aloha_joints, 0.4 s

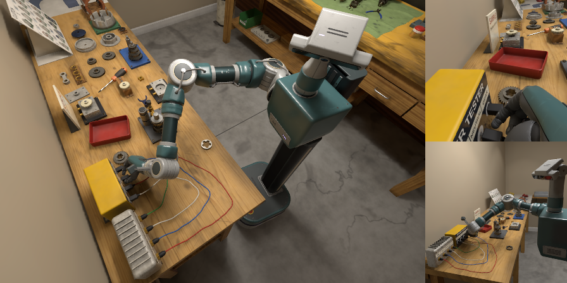R joints 100 14 -120 81 -127 87 -4, 701 -84 57, 68 4 -74, 6 -100 0, 10, tips 16 29 124, 15 65 125, 6 43 72, -10 40 64, -21 40 58. Torso joints 658. Base. Camera 551 349 849, -24 -48 -85, -91 41 3
[1.739, 0.248, -2.096, 1.416, -2.210, 1.520, -0.062, 0.10, 0.016, 0.029, 0.124, 0.015, 0.065, 0.125, 0.006, 0.043, 0.072, -0.010, 0.040, 0.064, -0.021, 0.040, 0.058, 0.658, 0.000, 0.000, 0.000]

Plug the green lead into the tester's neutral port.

[1.741, 0.288, -2.129, 1.570, -2.302, 1.575, 0.112, 0.10, 0.015, 0.029, 0.124, 0.014, 0.065, 0.125, 0.007, 0.043, 0.074, -0.010, 0.041, 0.066, -0.022, 0.039, 0.059, 0.658, 0.000, 0.000, 0.000]
